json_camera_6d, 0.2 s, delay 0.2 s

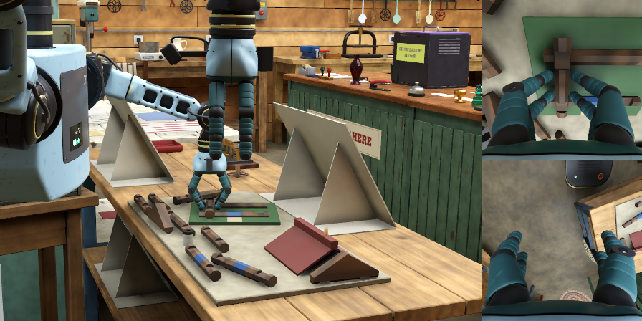R -13 -27 968, -1 98 20, 0 -20 98, 112, tips 19 -66 131, 19 66 131, -19 66 131, -19 -66 131. L -78 106 1836, -1 98 20, 100 0 3, 24, tips 19 21 130, 19 -20 131, -19 -20 131, -19 20 130. Base. Camera 516, 1 -98 -20
{"right": {"position": [-0.013, -0.027, 0.968], "rotation": [-1.000, -0.011, -0.006, -0.004, -0.200, 0.980], "gripper": 0.112, "thumb": [0.019, -0.066, 0.131], "index": [0.019, 0.066, 0.131], "middle": [-0.019, 0.066, 0.131], "ring": [-0.019, -0.066, 0.131]}, "left": {"position": [-0.078, 0.106, 1.836], "rotation": [-0.027, -0.201, 0.979, 1.000, 0.005, 0.028], "gripper": 0.024, "thumb": [0.019, 0.021, 0.130], "index": [0.019, -0.020, 0.131], "middle": [-0.019, -0.020, 0.131], "ring": [-0.019, 0.020, 0.130]}, "base": [0.000, 0.000, 0.000]}

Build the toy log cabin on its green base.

{"right": {"position": [-0.013, -0.027, 0.968], "rotation": [-1.000, -0.010, -0.006, -0.004, -0.201, 0.980], "gripper": 0.112, "thumb": [0.019, -0.066, 0.131], "index": [0.019, 0.066, 0.131], "middle": [-0.019, 0.066, 0.131], "ring": [-0.019, -0.066, 0.131]}, "left": {"position": [-0.124, 0.068, 1.842], "rotation": [-0.155, -0.200, 0.967, 0.988, -0.022, 0.154], "gripper": 0.034, "thumb": [0.019, 0.025, 0.131], "index": [0.019, -0.025, 0.131], "middle": [-0.019, -0.024, 0.131], "ring": [-0.019, 0.024, 0.131]}, "base": [0.000, 0.000, 0.000]}
